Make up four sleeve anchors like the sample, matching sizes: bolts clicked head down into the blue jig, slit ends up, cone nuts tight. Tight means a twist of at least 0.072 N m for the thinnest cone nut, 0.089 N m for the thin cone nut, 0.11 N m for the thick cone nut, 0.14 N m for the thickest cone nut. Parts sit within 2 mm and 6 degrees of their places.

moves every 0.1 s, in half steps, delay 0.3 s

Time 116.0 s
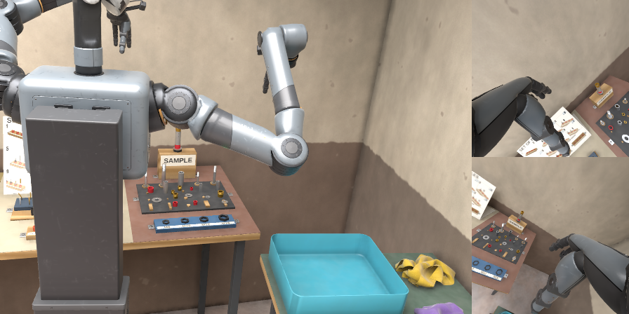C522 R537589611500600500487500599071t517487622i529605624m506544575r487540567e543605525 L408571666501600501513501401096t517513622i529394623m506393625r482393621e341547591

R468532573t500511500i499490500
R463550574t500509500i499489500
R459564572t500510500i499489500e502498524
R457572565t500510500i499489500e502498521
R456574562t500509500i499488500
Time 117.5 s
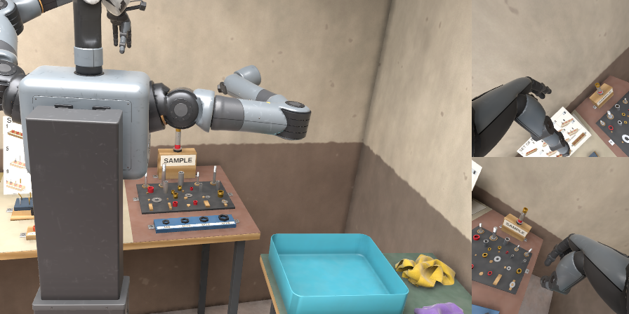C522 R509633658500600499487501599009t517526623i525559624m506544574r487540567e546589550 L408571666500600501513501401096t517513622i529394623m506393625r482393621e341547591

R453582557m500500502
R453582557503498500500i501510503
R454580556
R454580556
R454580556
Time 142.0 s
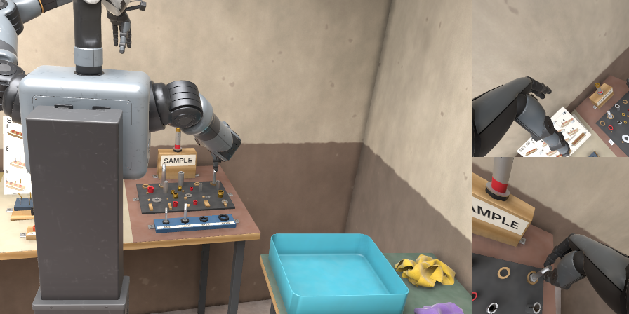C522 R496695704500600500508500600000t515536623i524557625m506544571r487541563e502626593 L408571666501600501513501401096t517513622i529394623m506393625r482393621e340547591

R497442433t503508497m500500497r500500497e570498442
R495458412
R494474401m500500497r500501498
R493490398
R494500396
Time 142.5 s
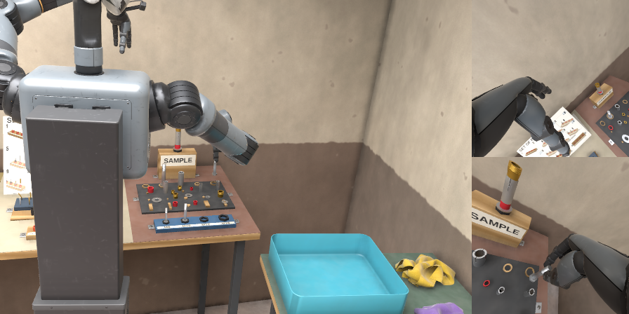C522 R496680693500600501508499600000t515536623i524557625m506544567r487541559e516625583 L408572666501600501513501401096t517513622i529394623m506393625r482393621e340547591

R494508396m500501499r500501499
R493514398
R493518398e531490421
R493520398
R495524399
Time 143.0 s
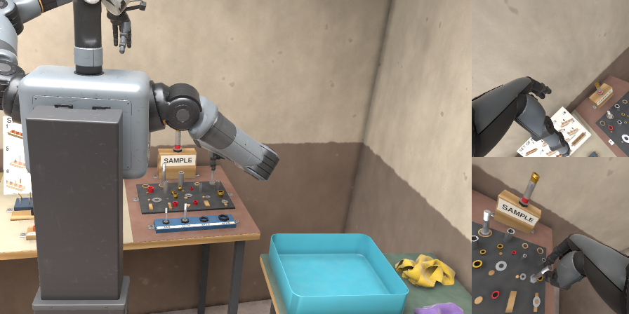C522 R494679666500600501508499600000t515535623i524557625m506545564r487542557e530626561 L408571666501600501513501401096t517513622i529394623m506393625r482393621e340547591

R495526399
R494528404
R494528414
R496526428
R495520446t504509498r500501500
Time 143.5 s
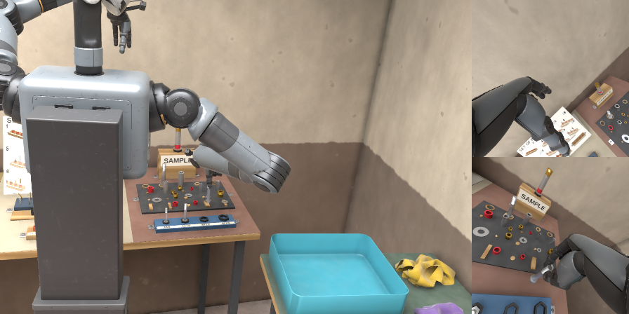C522 R493684641500600500508500600000t515535623i524557625m506545564r486542557e536624538 L408571666501600501513501401096t517513622i529394623m506393625r482393621e341547591

R497512468
R500506487
hold
hold
hold
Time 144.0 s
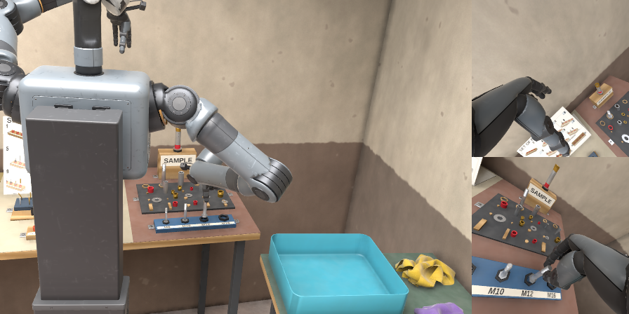C522 R491690623500600500508500600000t516535623i524557625m506545564r486543557e535623523 L408571666501600501513501401096t517513622i529394623m506393625r482393621e341547591

R498502499502510501500
R498504499503520502500e482524491
R500506497503526502500
R498506499503524500500
R498506499503516500500
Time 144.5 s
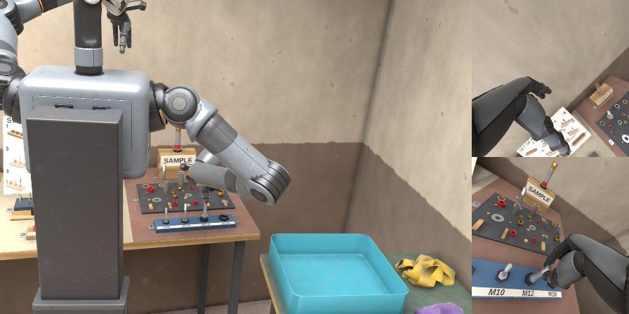C522 R491691623499600501513500599000t516535623i524557625m506545564r486543557e534624522 L408571666501600501513501401096t517513622i529394623m506393625r482393621e340547591

R500506500
R501508498
R500508500
R500506500
hold
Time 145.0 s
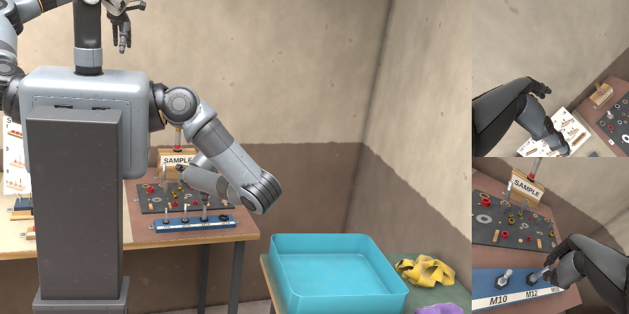C522 R491693623499600503527498596000t516535623i524557625m506545564r486543557e529630520 L408571666501600501513501401096t517513622i529394623m506393625r482393621e341547591

hold
Rt503506498i500493497
R500502500t501502499i500498499
Rt500499500i500501500
R500500500t500499500i500501500
R500498500t500498500i500502500
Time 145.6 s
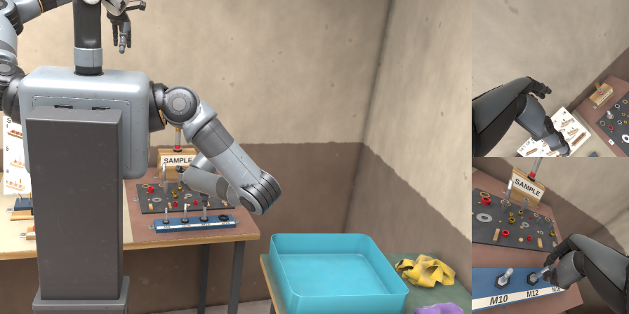C522 R491694623499600503527497596000t516535623i524557625m506545564r486543557e528630519 L408571666501600501513501401096t517513622i529394623m506393625r482393621e341547591

R500494500t500498500i500502500
R500482500t500495500i500506500m500500502r500499501
R500470500t501495500i501506500m500499505r500499505
R500470497496500499500m500498507
R500476490494500498500m500499507r500499505
R500486480496500499500m500500506r500499505e510482493
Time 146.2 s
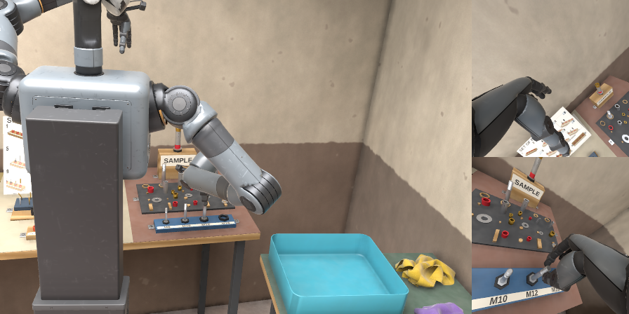C522 R491692623499600503527497596005t516532623i525561625m506545564r486543557e529630519 L408571666501600501513501401096t517513622i529394623m506393625r482393621e341547591

R500496473
R500502480r500499503
R499506492m500500501r500499502
R500512497
R502514501
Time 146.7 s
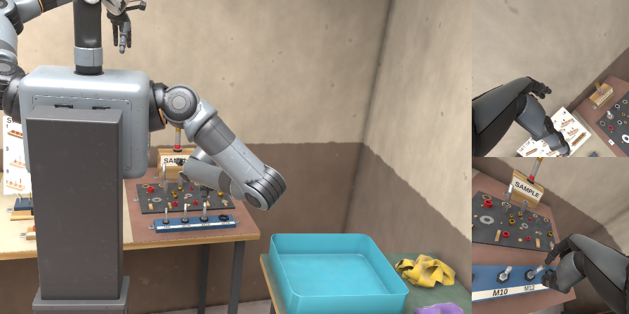C522 R491687619499600500527500596010t517528623i525565625m506544574r487541565e531626518 L408571666501600501513501401096t517513622i529394623m506393625r482393621e340547591

R500516503
R501520498498500499500
R502520497
Ri500505502
hold
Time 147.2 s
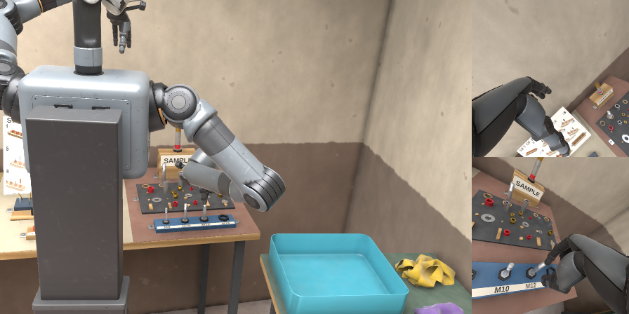C522 R491689619499600501527500596009t517528623i525564624m506544575r487540567e530627517 L408571666501600501513501401096t517513622i529394623m506393625r482393621e340547591

Ri500506502
R501516498t500497500i501510502
R492514511i501511502
R479512529i501512502
R465508554i501513503
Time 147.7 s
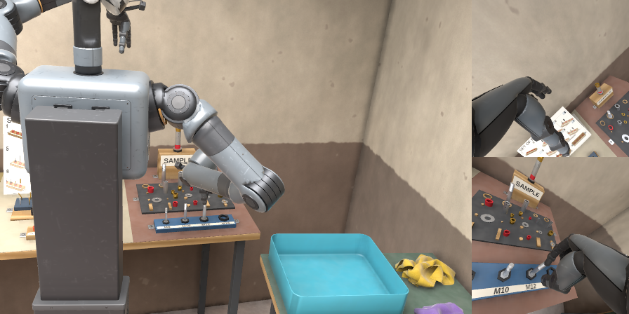C522 R491689619500600502527499596008t517528623i525561624m506544575r487540567e530627517 L408571666501600501513501401096t517513622i529394623m506393625r482393621e340547591

R453494574i500501500
R445488581i499496499e473540590
R443488580i499494499e468534593
R443488580e461530590
R443490580e455526588
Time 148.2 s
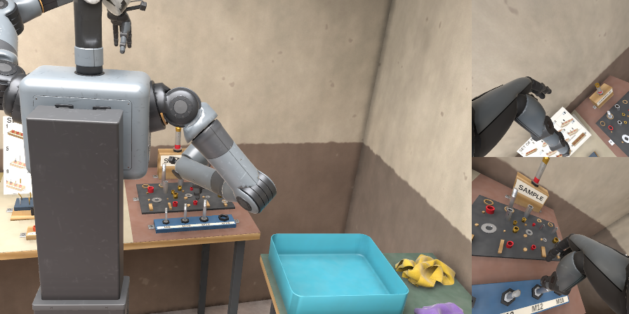C522 R483690632500600499527501596016t517525623i526572626m506544575r487540567e526635529 L408572667500600501513501401096t517513622i529394623m506393625r482393621e340547591

R445490581e453520587
R445490584
R444490583
R443490580
R445490581
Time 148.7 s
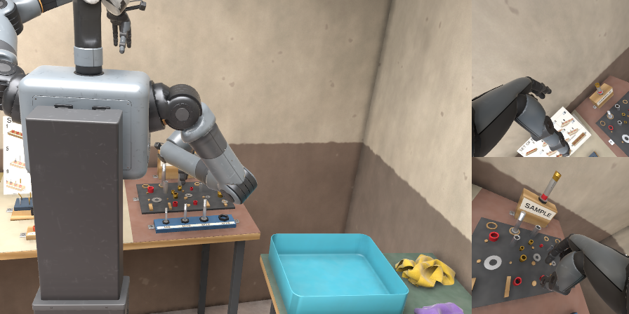C522 R469687652500600499527501596014t517525623i525568625m506544575r487540567e515643554 L408571666500600501513501401096t517513622i529394623m506393625r482393621e340547591

R445490581
R447492578
R451494573
R460496557e456476550
R471498543e468480536
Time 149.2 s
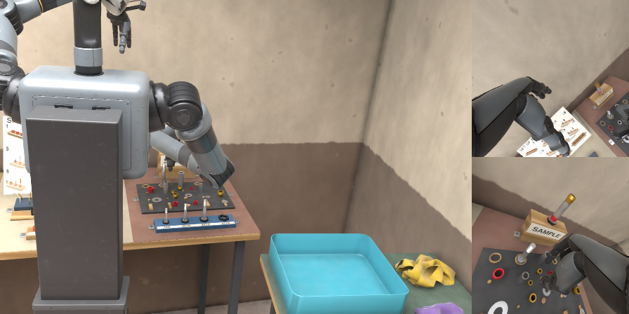C522 R452684677500600499527501596014t517525623i525568625m506544575r487540567e499642576 L408571666500600501513501401096t517513622i529394623m506393625r482393621e341547591

R486498522e484490518
hold
hold
hold
hold
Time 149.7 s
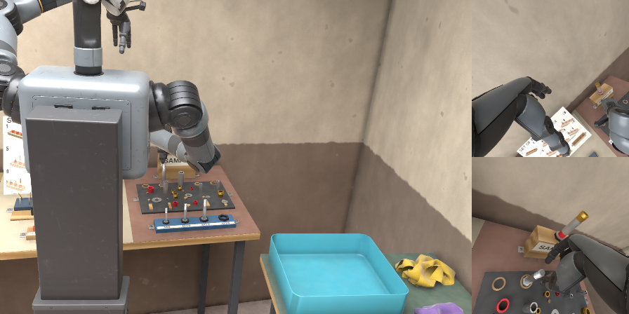C522 R444684689500600499527501596014t517525623i525568625m506544575r487540567e487637589 L408572666501600501513501401096t517513622i529394623m506393625r482393621e341547591

hold
R500520500
R500538500
R500538500
R500528500
R500514500
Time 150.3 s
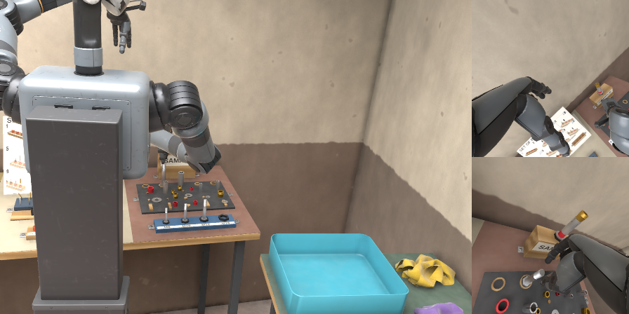C522 R445685689500600500527500596014t517525623i525568625m506544575r487540567e487637588 L408571666501600501513501401096t517513622i529394623m506393625r482393621e341547591

R501504498
hold
hold
Rt500502500i500497500
Rt500504500i499495500
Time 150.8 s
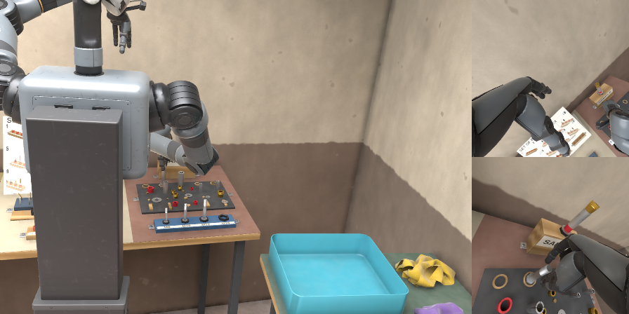C522 R445692689500600500527501596014t517525623i525568625m506544575r487540567e486638588 L408571666501600501513501401096t517513622i529394623m506393625r482393621e341547591

Ri499495500
Rt500504500i499494500
Rt500504500i499494500
Rt500504500i499494500
Rt500504500i499494499
Rt501502499i500496498
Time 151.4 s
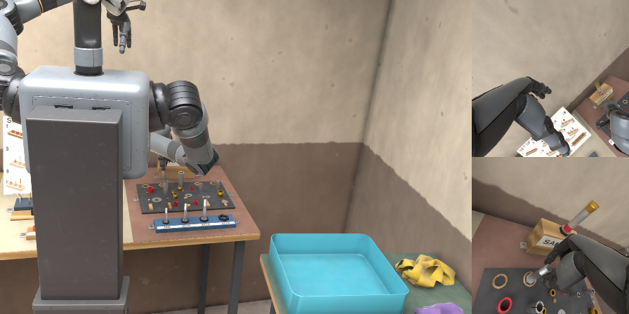C522 R445692689500600500527500596008t517529623i525562625m506544575r487540567e486638587 L408571666501600501513501401096t517513622i529394623m506393625r482393621e341547591

Rt501507498i499492497m500500498r500500498
Rt501512496i499488495m500500497r500500497
R498498499t501513496i499487495
R498486499m500500497r500500497
R501470498t503512497m500500497r500500497
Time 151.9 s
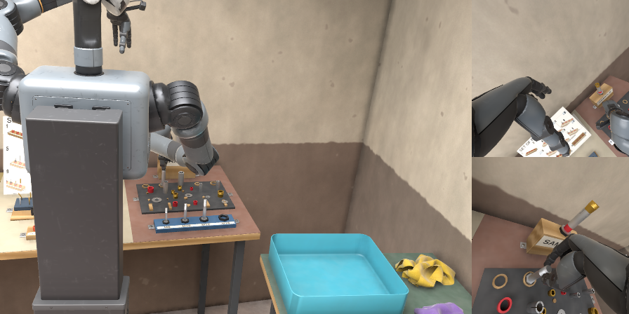C522 R445692689500600500527500596004t517530624i524558625m506544575r487540567e486638587 L408571666501600501513501401096t517513622i529394623m506393625r482393621e341547591

R510448493m500500497
R520432483m500500497r500500497
R538432466
R554442450m500500497r500501497e561504465
R565458439e570506452
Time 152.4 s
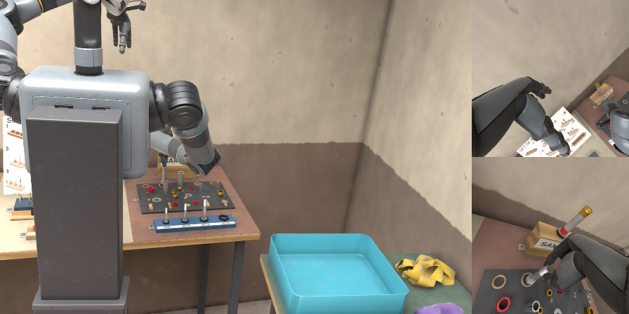C522 R445686688500600500527500596002t515532623i524557625m506544569r487540561e488638587 L408572666501600501513501401096t517513622i529394623m506393625r482393621e341547591

R572470434t504512497m500500497r500501498
R576484431
R576492431
R574498430m500501499r500501499
R575502429
